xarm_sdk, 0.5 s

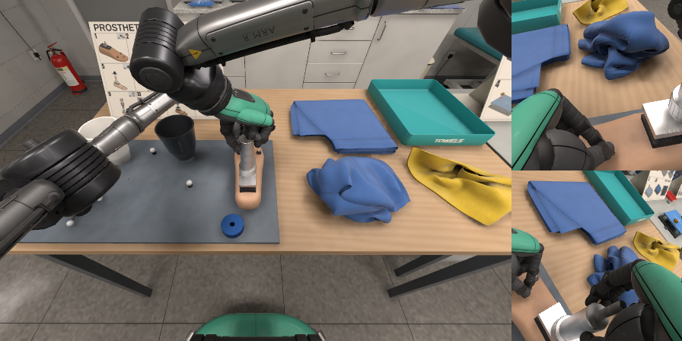R 450 19 986, 3 1 -100, 49 -87 0, 26, tips 14 27 124, 25 67 126, 6 68 125, -10 42 56, -22 42 51. L 550 25 860, -46 -9 -88, -18 98 -1, 0, tips 23 -44 124, 16 -52 126, 6 -44 65, -10 -43 58, -22 -41 52. Base. Head 0 42. Camera 145 0 1268, 64 0 -77, 0 -100 0
right.set_servo_cartesian([450.2, 18.8, 985.6, 179.8, -2.0, 29.0])
right.set_gripper_position(231)
right.move_thumb(14.0, 26.5, 123.9)
right.move_index(24.6, 67.1, 125.5)
right.move_middle(6.3, 68.1, 125.4)
right.move_ring(-9.7, 41.7, 56.2)
right.move_little(-22.2, 42.1, 50.8)
left.set_servo_cartesian([550.0, 24.9, 859.8, -179.4, -28.1, -170.2])
left.set_gripper_position(0)
left.move_thumb(23.2, -44.4, 123.7)
left.move_index(16.4, -52.2, 125.8)
left.move_middle(6.3, -44.2, 65.0)
left.move_ring(-9.9, -42.5, 57.6)
left.move_little(-22.0, -41.2, 52.2)
base.move(0.0, 0.0, 0.0)
head.move(0.0, 41.9)

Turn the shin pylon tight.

right.set_servo_cartesian([450.6, 18.3, 983.7, 180.0, -5.8, 34.7])
right.set_gripper_position(324)
right.move_thumb(14.1, 21.0, 123.9)
right.move_index(23.6, 72.9, 125.3)
right.move_middle(6.3, 72.2, 125.3)
right.move_ring(-9.7, 40.3, 62.6)
right.move_little(-22.2, 40.8, 54.0)
left.set_servo_cartesian([549.0, 25.9, 849.5, -179.9, -28.1, -169.9])
left.set_gripper_position(4)
left.move_thumb(15.6, -50.4, 121.6)
left.move_index(17.5, -43.1, 122.7)
left.move_middle(6.3, -44.2, 64.9)
left.move_ring(-10.0, -42.7, 57.5)
left.move_little(-21.7, -41.2, 52.1)
